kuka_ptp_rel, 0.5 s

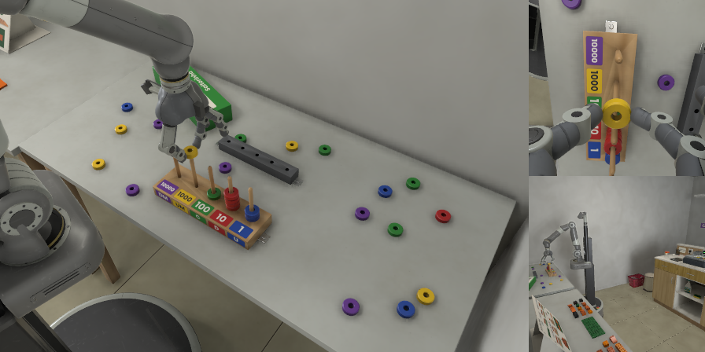R joints -3 1 -2 129 -16 59 -29, 433 9 171, 0 0 -100, 97 26 0, 30, tips 0 -28 176, 30 94 177, 0 25 178, -30 94 176. Torso joints 694. Base. Camera 94 -692 880, 43 53 -73, 77 -64 -2

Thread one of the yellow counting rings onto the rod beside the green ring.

PTP_REL {A1 -0.05, A2 3.03, A3 0.11, A4 1.83, A5 1.84, A6 -5.79, A7 1.82}
GRIP(15.0)
